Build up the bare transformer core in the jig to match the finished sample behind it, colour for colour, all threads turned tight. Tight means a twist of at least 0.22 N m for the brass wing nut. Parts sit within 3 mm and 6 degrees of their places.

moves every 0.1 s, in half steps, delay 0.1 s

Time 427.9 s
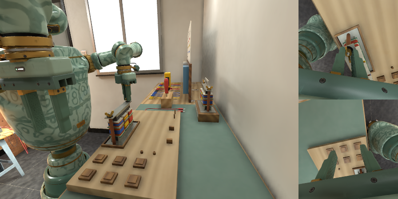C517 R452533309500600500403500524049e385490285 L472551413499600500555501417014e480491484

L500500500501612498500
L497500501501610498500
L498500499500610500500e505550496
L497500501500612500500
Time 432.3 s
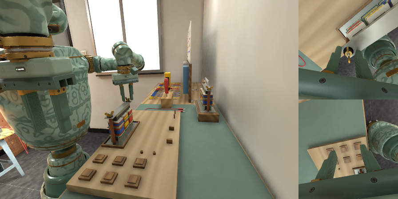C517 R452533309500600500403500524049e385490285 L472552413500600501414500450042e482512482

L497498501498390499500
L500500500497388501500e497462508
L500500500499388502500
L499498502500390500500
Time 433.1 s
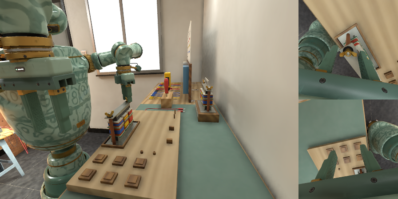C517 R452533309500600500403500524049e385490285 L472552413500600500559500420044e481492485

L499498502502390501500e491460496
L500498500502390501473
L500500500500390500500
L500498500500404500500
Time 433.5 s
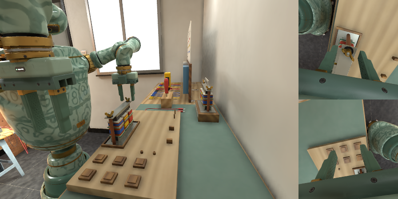C517 R452533309500600500403500524049e385490285 L472552413500600500600500491030e478483483

L499498502500482500500
L497498501500566500500
L499500502500606500500
L500500500500612500500
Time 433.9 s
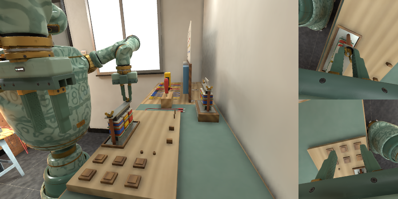C517 R452533309500600500403500524049e385490285 L472551413500600500599500486017e478481483

L500500500500612500500
L500500500500612500500
L500500500500612500500
L500500500500612500500
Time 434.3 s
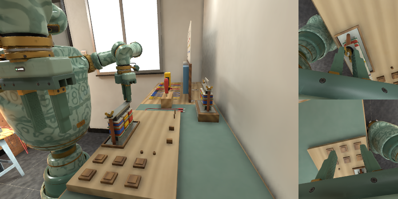C517 R452533309500600500403500524049e385490285 L472551413500600500555501417017e480490484

L500500500500610500500
L500500500498610499500
L498500499498612499500
L497500501500610500500e503550495
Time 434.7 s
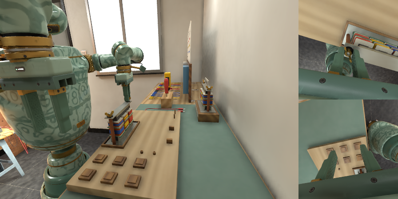C517 R452533309500600500403500524049e385490285 L472551413500600500475500403017e482500484

L497500501500610500500
L499500502500612500500
L499500502500610500500
L500502500500602500500
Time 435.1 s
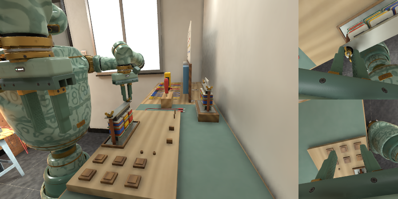C517 R452533309500600500403500524049e385490285 L472551413500600500411500454017e482510483

L500502500500564500500
L500500500500522500500
hold
L499500502500500500500
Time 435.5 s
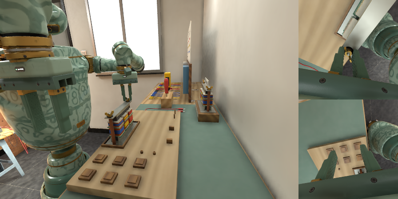C517 R452533309500600500403500524049e385490285 L472552413499600500400499491017e482515482

L499500502500492500527
L499500502500456500500e501490503
L500498500500414500500
L500498500500396500500
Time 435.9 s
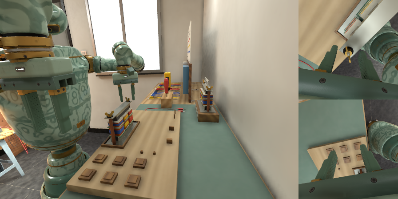C517 R452533309500600500403500524049e385490285 L472552413499600500409500460044e482512482

L497498501500392500500
L497500501500392500500e500462507
L500498500500394500500
L500498500500394500500
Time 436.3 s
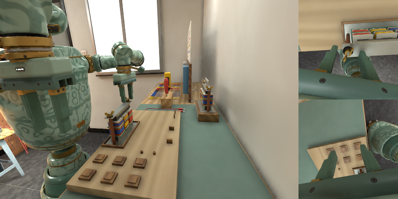C517 R452533309500600500403500524049e385490285 L472552413500600500466500406044e482502484

L500498500500392500500
L499498502500392500500
L499498502500394500500
L497498501500394500500e493462500
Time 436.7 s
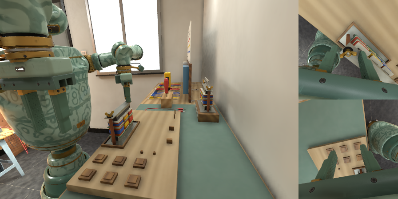C517 R452533309500600500403500524049e385490285 L472552413500600500545500411044e481492484

L498500499500392500500
L498500499500392500500
L499498502500394500473
L499498502499394502500
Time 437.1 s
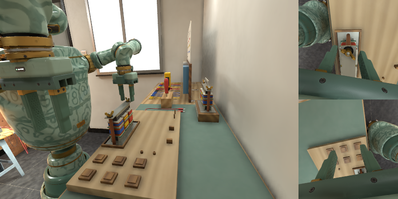C517 R452533309500600500403500524049e385490285 L472552413500600500592500462044e479486484

L500498500499400502500
L500498500500436500500
hold
hold
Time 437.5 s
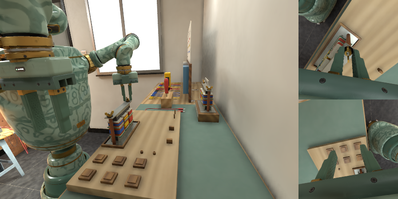C517 R452533309500600500403500524049e385490285 L472552413500600500598500519017e477478483

hold
hold
hold
L497500501500506500491
L499500502500514500500
